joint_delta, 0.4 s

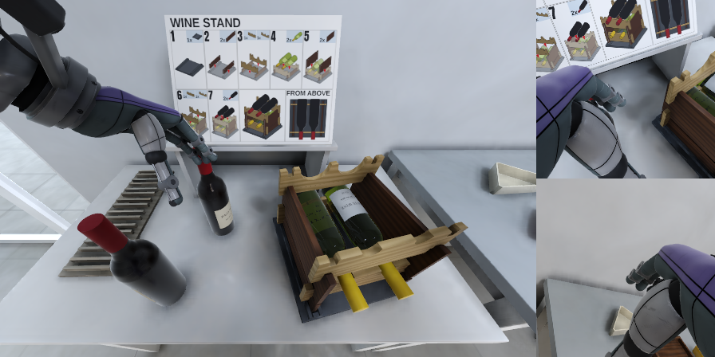R joints 118 102 -55 136 -118 90 -119, 387 -440 396, 32 -22 -92, 76 -52 39, 96, tips 15 -12 123, 21 106 124, 4 106 125, -13 107 122. L joints 119 67 -62 136 95 -78 78, 379 113 331, -19 -42 -89, -98 10 16, 96, tips 15 12 123, 21 -104 125, 4 -107 125, -13 -107 122. Torso joints 424. Base. Head 0 43. Camera 172 1 511, 73 0 -68, 0 -100 0

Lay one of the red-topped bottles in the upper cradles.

R499499500500499500500500 L410770532507692628233499t500499500i500498499m500500499r500500500 B500500500
